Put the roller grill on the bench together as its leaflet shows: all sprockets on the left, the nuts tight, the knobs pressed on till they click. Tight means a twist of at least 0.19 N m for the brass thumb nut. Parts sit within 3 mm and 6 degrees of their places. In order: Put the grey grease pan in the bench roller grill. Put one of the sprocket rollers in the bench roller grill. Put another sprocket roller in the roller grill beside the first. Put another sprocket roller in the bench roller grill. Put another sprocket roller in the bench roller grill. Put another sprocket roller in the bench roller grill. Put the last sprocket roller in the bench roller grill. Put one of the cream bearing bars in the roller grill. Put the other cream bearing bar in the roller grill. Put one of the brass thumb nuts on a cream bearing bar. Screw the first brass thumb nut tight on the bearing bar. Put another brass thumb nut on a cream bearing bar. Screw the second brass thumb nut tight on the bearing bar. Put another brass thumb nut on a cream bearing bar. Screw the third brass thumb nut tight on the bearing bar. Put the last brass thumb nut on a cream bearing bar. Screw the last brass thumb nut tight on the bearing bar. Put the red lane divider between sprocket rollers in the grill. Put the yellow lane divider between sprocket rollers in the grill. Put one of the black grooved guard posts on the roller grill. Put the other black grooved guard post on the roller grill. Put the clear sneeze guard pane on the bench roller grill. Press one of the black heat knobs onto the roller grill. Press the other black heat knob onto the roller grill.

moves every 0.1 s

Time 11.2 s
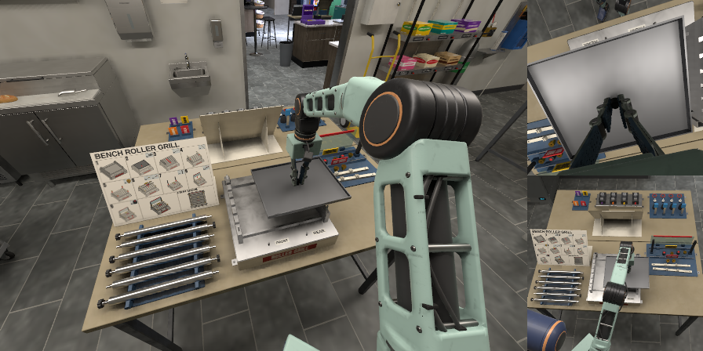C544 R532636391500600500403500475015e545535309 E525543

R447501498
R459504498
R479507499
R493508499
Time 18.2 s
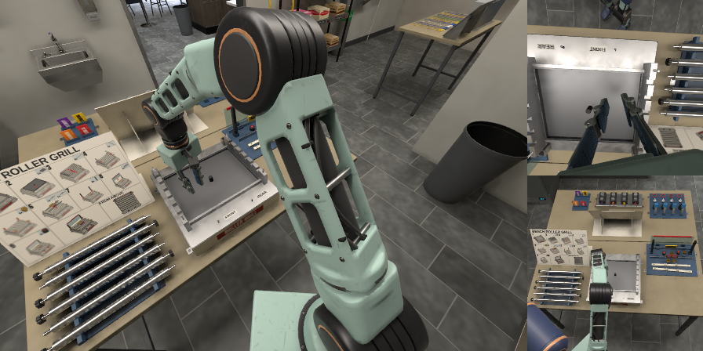C551 R445640358500600501447501415029e504525309 E503550

R486492441499476500500
R486490442499476500500
R486487442499477499500
R487498450499480499500
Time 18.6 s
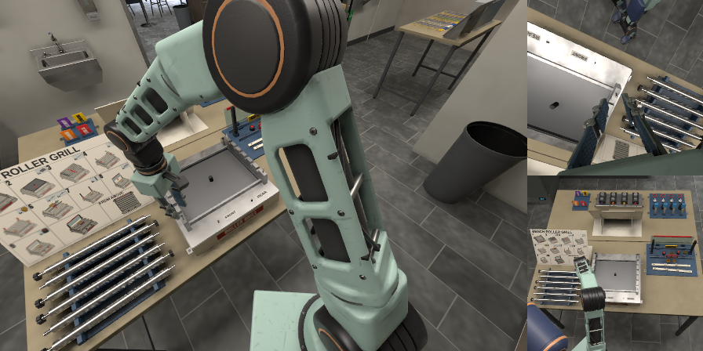C551 R438636333500600500480500402032e505518299 E503550

R491521465499486500500
R495537482499492500500
R498538494
R500531499
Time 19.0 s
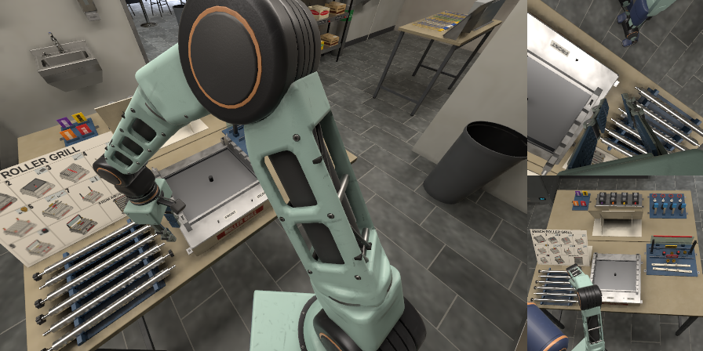C551 R435646323501600500494500400032e499522300 E503550

R500522500
R500515501
R500508500
R500504500
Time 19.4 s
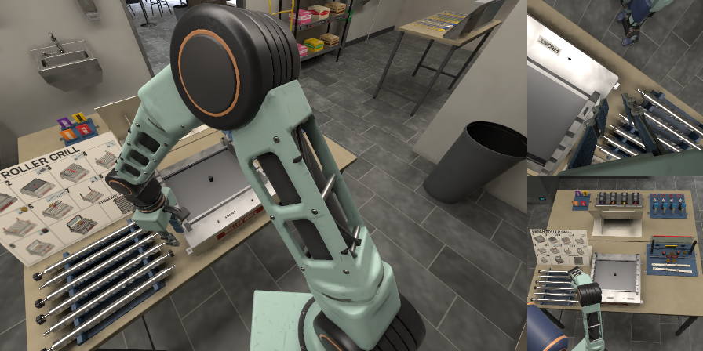C551 R435655323500600500494500400032e496525303 E503550

R500502500
hold
hold
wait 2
B501500503
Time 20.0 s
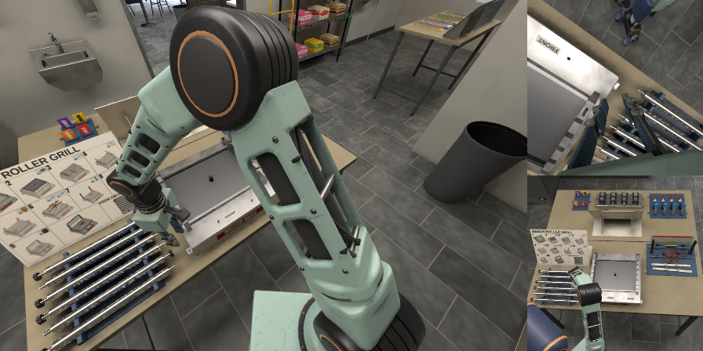C551 R435656323500600500494500400032e496525303 E503550

B505500511
B511500523
B516501536
B521502547
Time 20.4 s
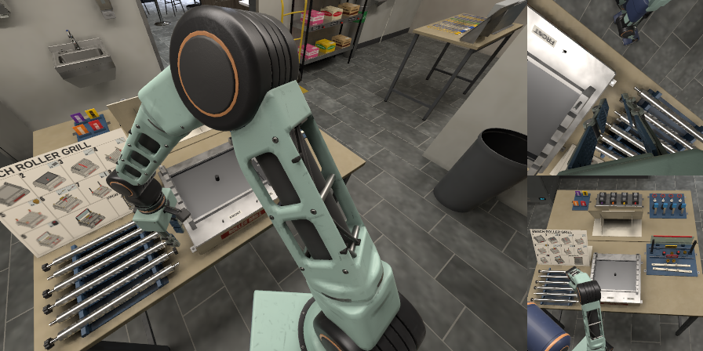C551 R435656323500600500494500400032e496525303 E503550

B525502557
R500501500 B528502564
B531503571
B534503576
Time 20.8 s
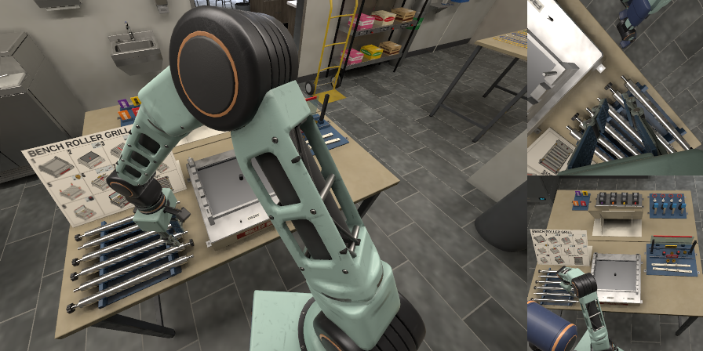C551 R435656323500600500494500400032e496525303 E503550

B534503576
B534503578
B532503574
B530503569
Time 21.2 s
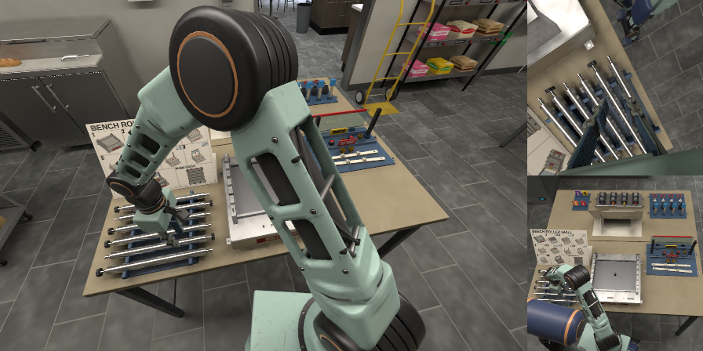C551 R436656323500600500494500400032e496525303 E503550

B529503565
B525502557
B521501547
B515501535
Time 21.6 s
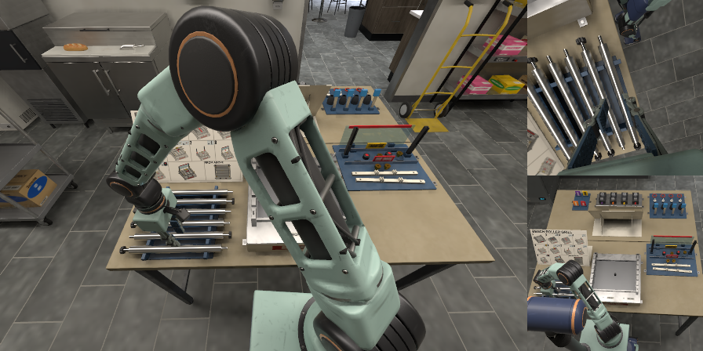C551 R436656323500600500494500400032e496525303 E503550

B510501523
B505500511
hold
hold
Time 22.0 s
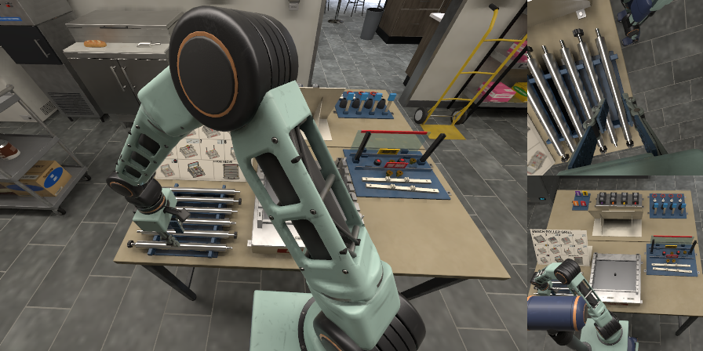C551 R435656323500600500494500400032e496525303 E503550

hold
hold
hold
R497510500
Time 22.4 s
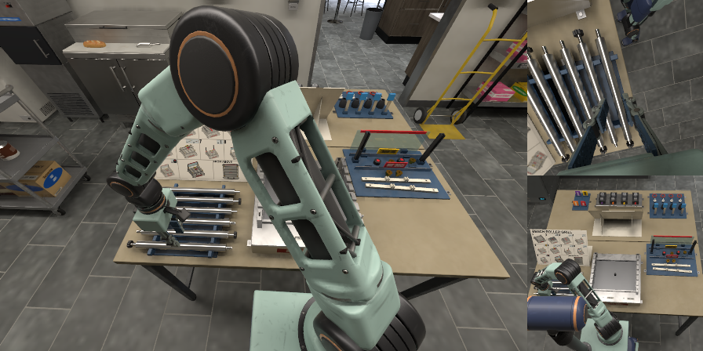C551 R435656323500600500494500400032e496525303 E503550

R494521499
R494529499
R497529501500500501500
R499527500
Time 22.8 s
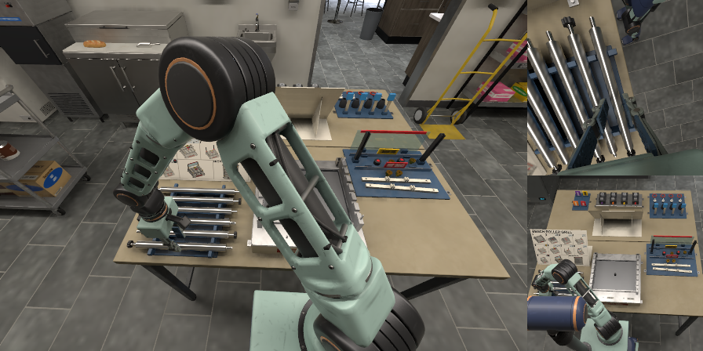C551 R434665323501600500494500400032e490531306 E503550

R500524500
R500515500
R500505500
hold
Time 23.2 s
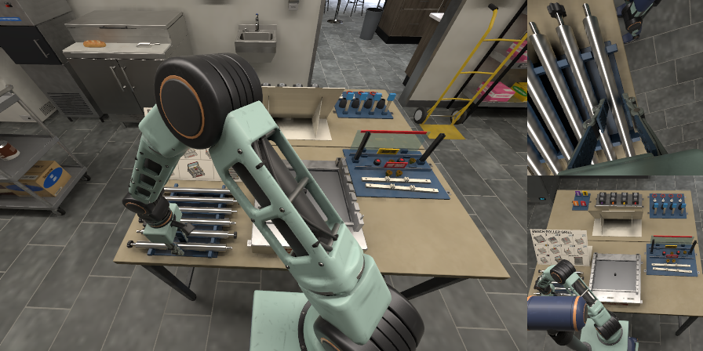C551 R434674323500600500494500400032e487535308 E503550

R500500500500500500482
hold
hold
hold
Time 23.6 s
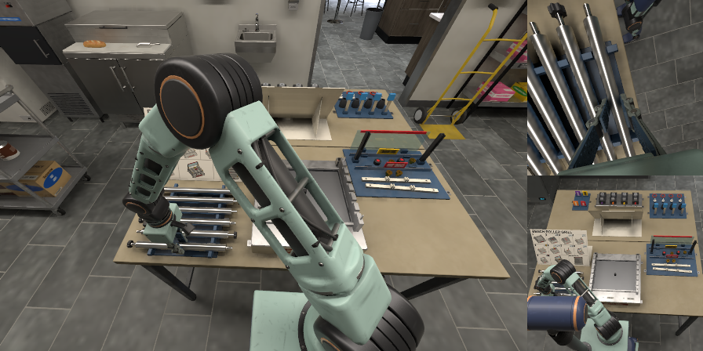C551 R433674323500600500494500400024e487535308 E503550

hold
hold
R500484499
R503467500
R515455503
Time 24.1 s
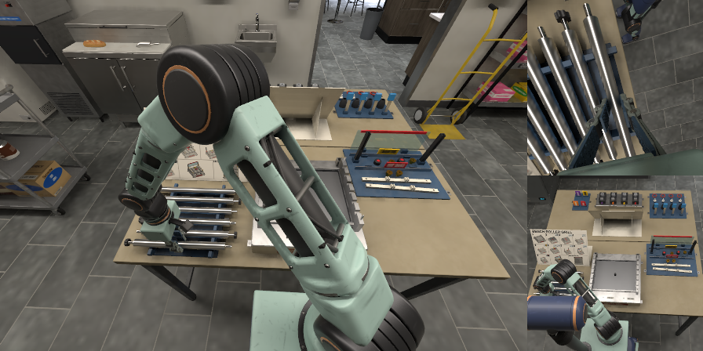C551 R434669323500600500494500400024e491531306 E503550

R531455507
R546465510
R556476511500500499500
R561482512
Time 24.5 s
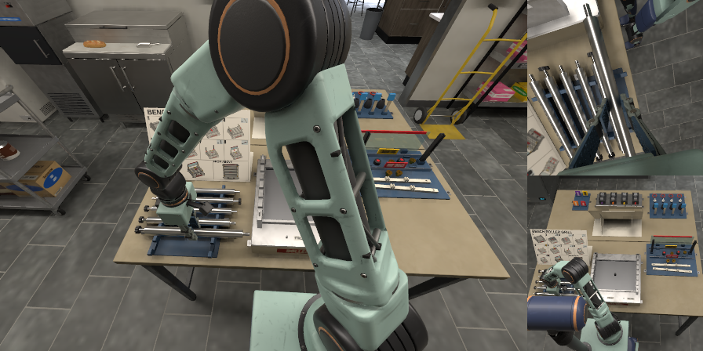C551 R449653326499600500494500400024e508518300 E503550

R561482512
R561482513
R561482513500501499500
R561482512
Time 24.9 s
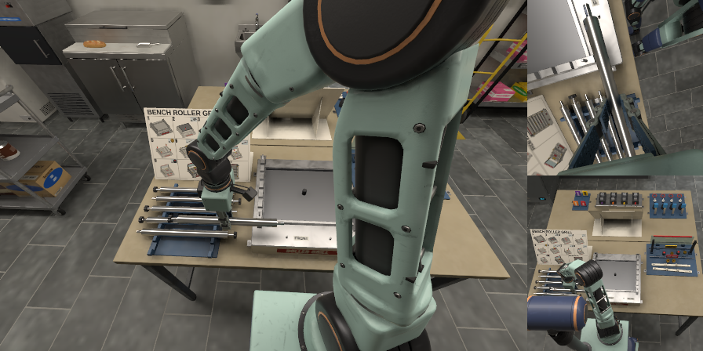C551 R478644331499600500493500400024e524509291 E503550

R562482512
R563486512
R562491512
R563496513
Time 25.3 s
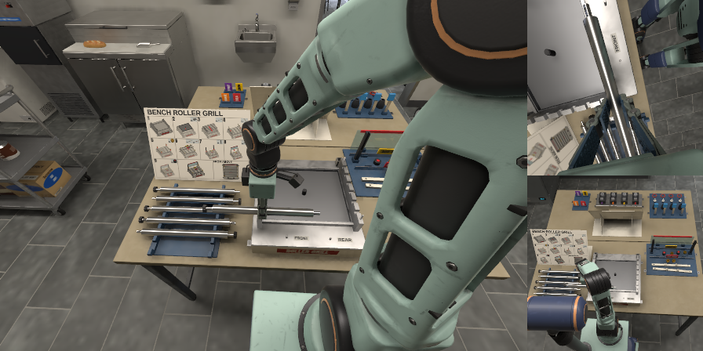C551 R505638336499600500493500400024e534505280 E503550

R563499513
R562503512500501499500
R560506512
R549510510
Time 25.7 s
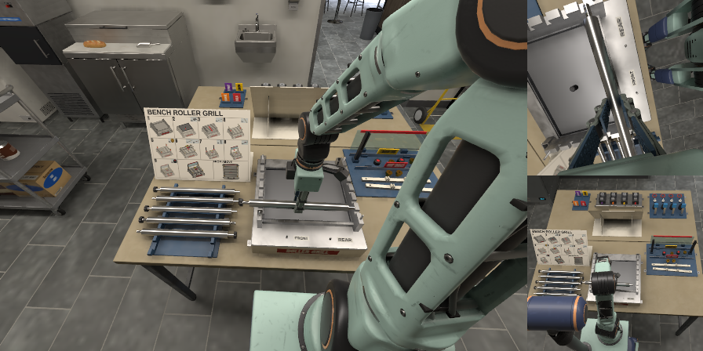C551 R533639341499600500492500400024e540505280 E503550

R536512508500500499500
R520512505
R507511502
R500507500
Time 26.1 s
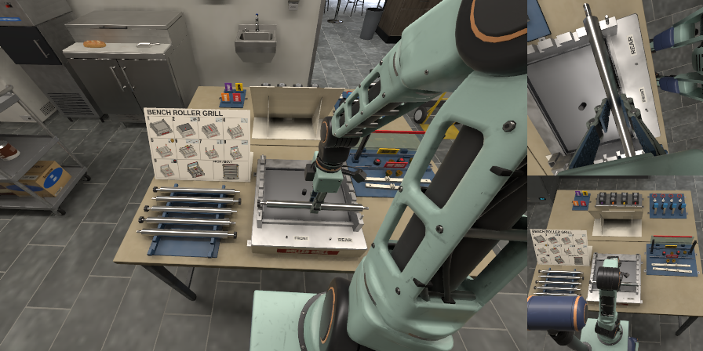C551 R543644342499600500492500400024e543507286 E503550

R499504500
hold
hold
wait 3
R499500500
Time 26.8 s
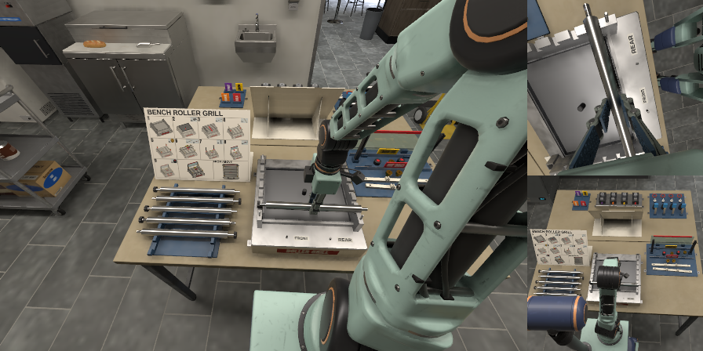C551 R543645342500600500492500400024e544507287 E503550

R496500500
R494500500500499500500
R494500500
R495501500
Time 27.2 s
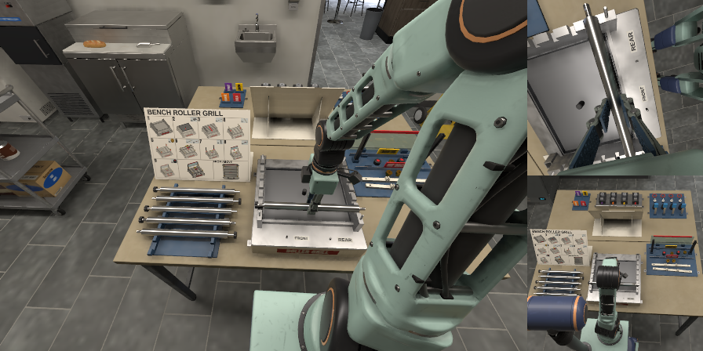C551 R541646342500600500493500400024e543507287 E503550

R497502500
R499504500
R500505500
R500505500
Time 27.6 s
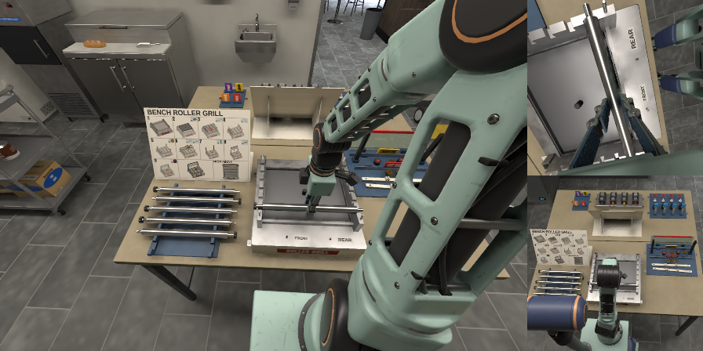C551 R540648342500600500493500400024e543508289 E503550

R500504500
R500505500
R500505500
R500504500
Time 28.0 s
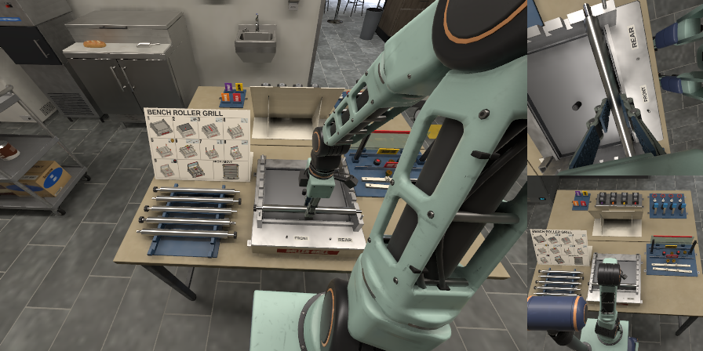C551 R540650342499600500494500400024e544509291 E503550

R500504500
R500504500
hold
R500499500
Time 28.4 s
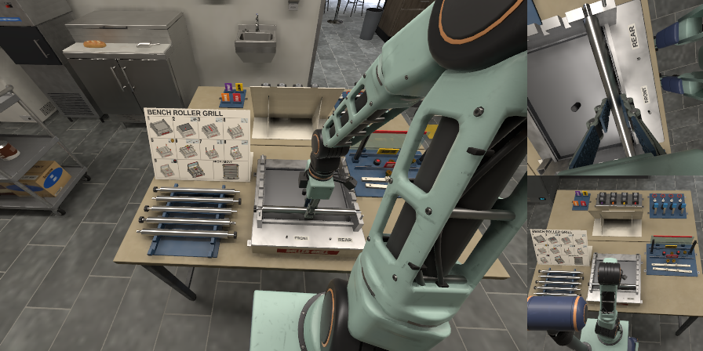C551 R540651342500600500493500400024e544509292 E503550

hold
hold
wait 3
R500500500500500500510
R500500500500500500504
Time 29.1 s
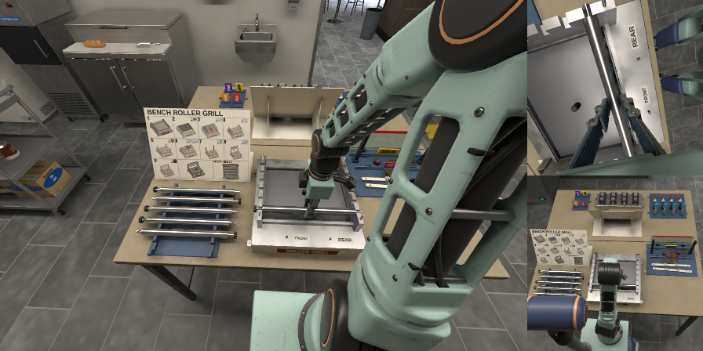C551 R540651342500600500494500400025e544509292 E503550

R500497500
R501484500
R498470500
R485464499
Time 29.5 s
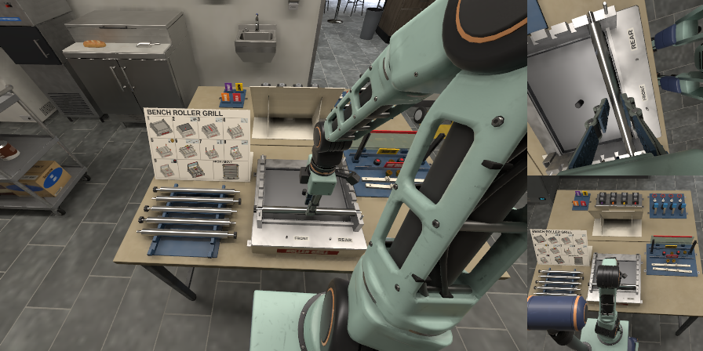C551 R540644342500600500493500400028e543507286 E503550

R470468497
R455484496
R444499496
R441507497
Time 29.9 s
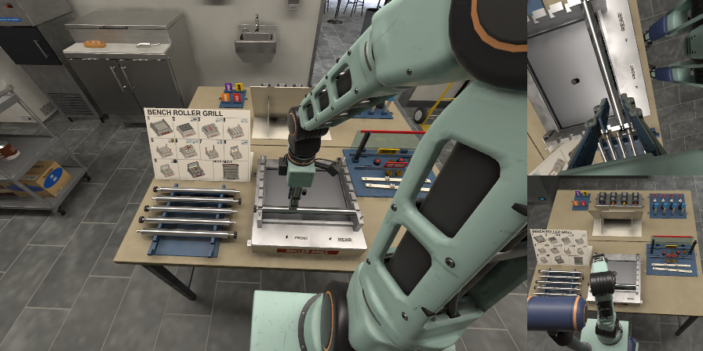C551 R522636342500600500493500400028e537505280 E503550

R440507497
R439506495500501501500
R439505495
R440508496
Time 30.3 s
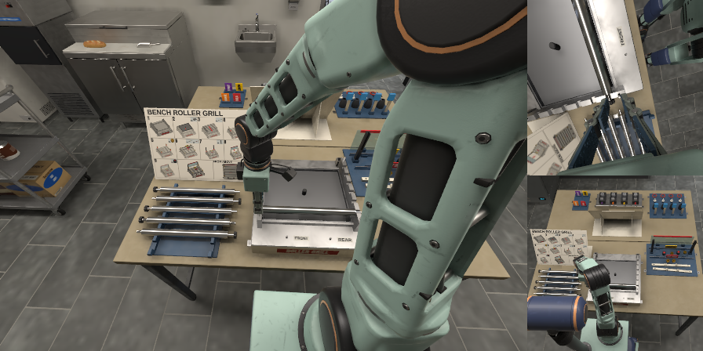C551 R496639340500600500492500400028e531507288 E503550

R441511496500500501503
R441512496
R441511496
R441512496
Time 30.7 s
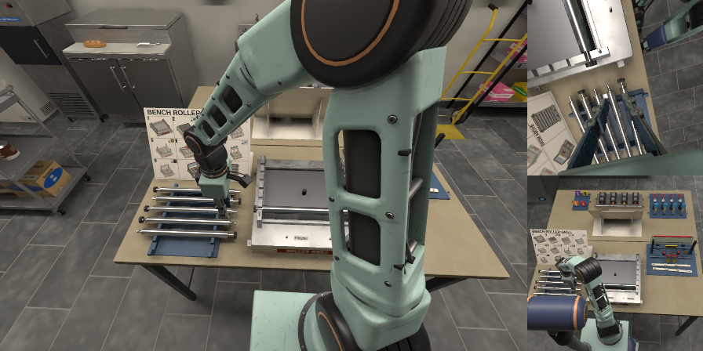C551 R470644339500600500492500400031e519514299 E503550

R442512496
R442511496
R444512496
R456513497
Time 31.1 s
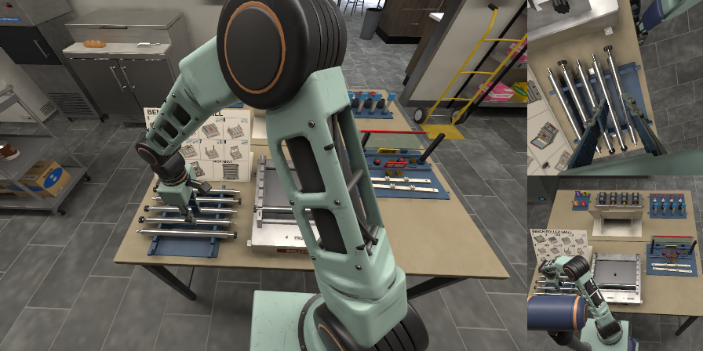C551 R445649338501600500492500400031e504523306 E503550

R471514499500501501500
R486512500
R496510500
R500506500
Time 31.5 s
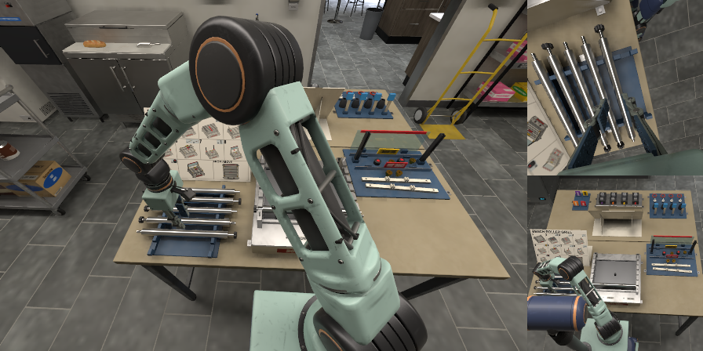C551 R437655337500600500492500400031e498528309 E503550

R501503500
hold
hold
R500500501
hold
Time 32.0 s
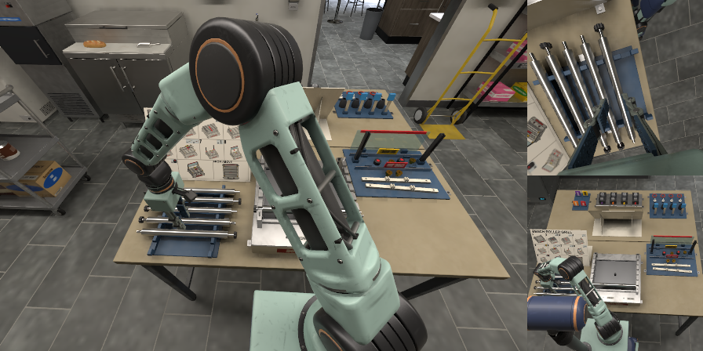C551 R437656337500600500492500400031e498528309 E503550

hold
R500502499
R500510495500499500500
R499520492500498500500
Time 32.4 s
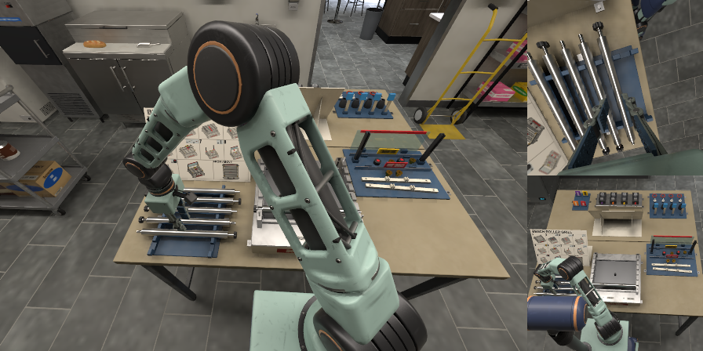C551 R437658336500600500493500400031e497529309 E503550

R499527493500498500500
R499529496
R500529498
R500525500
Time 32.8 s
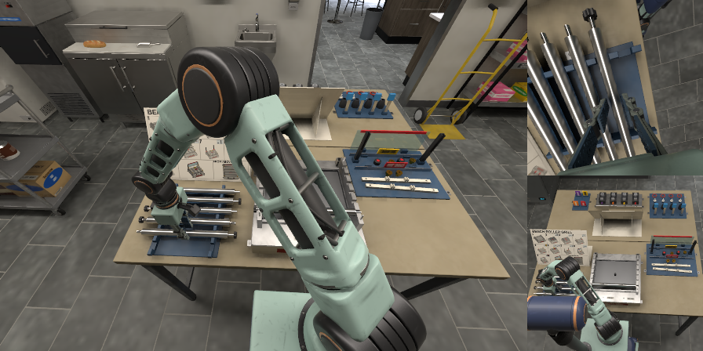C551 R437669335500600500494500400031e492535312 E503550

R500515500
hold
hold
R500500500500500500483
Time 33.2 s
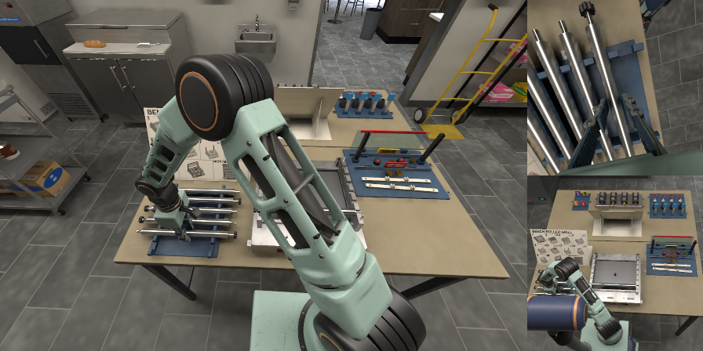C551 R437673335500600500494500400031e490537313 E503550

hold
hold
hold
hold
hold
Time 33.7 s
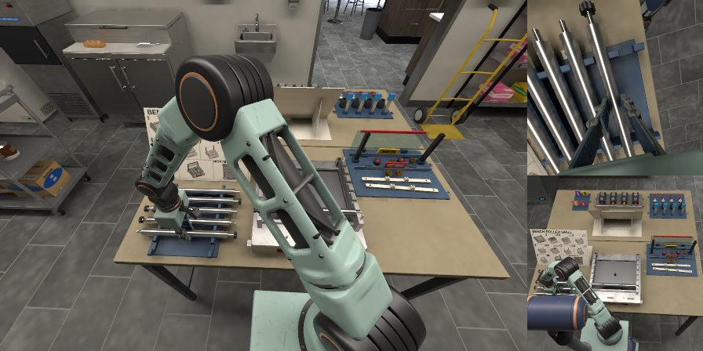C551 R437673335500600500494500400024e490537313 E503550

R500483500
R502466500500501500500
R507452501501506500500
R516448503500513500500
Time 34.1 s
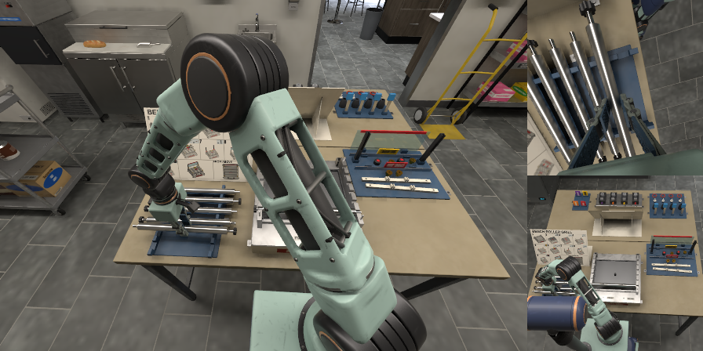C551 R437664335500600500492500400024e496529309 E503550

R528461506500524500500
R539477508499533500500
R544487509499538499500
R544489509499538499500
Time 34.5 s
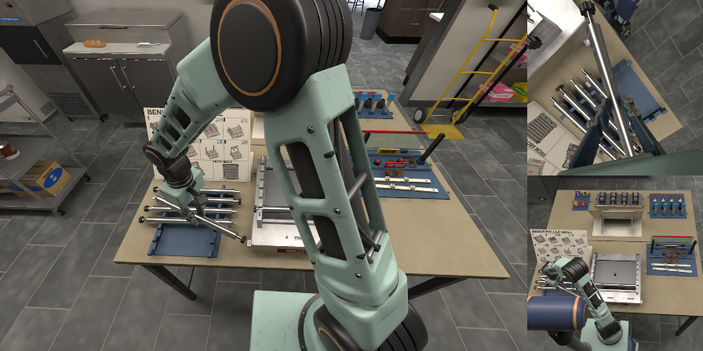C551 R450649337499600500454500411024e507519301 E503550

R544489508500537499500
R544489508500537499500
R544489508500538499500
R542490508500537499500
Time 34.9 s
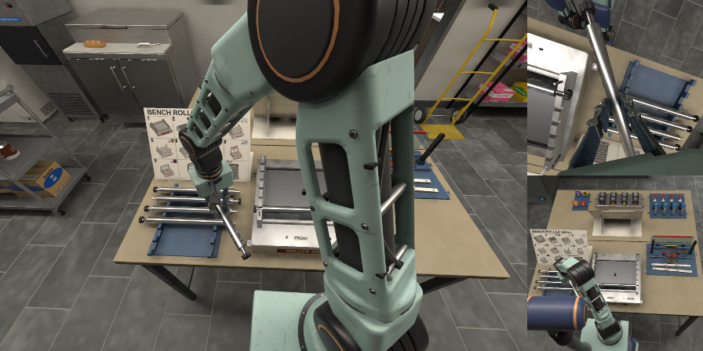C551 R472644340500600500410500456024e515512294 E503550

R544489509500538500500
R544489508500537500500
R544490508500537499500
R543491508499537499500
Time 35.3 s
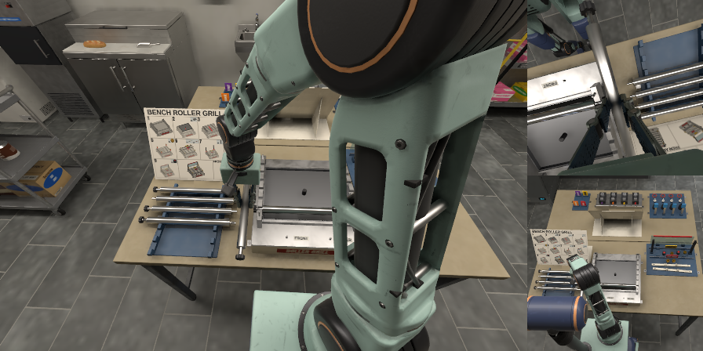C551 R491640344499600501401499512024e521508288 E503550

R543493509500538500500
R544495508500538500500
R543497508500537499500
R543499508500537499500
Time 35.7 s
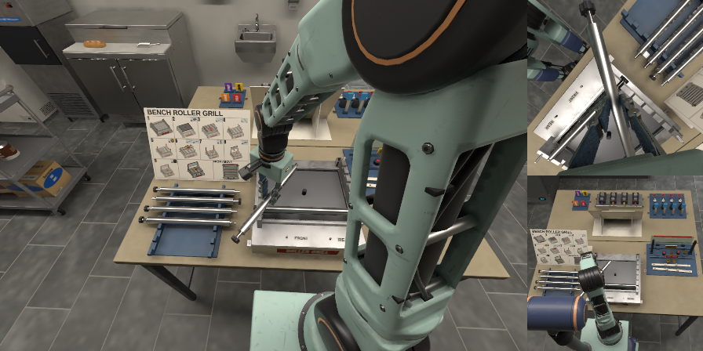C551 R510638347499600500423499564024e526507285 E503550

R543500509500538499500
R543500509500538500500
R543504508500538500500
R543508508500536499500
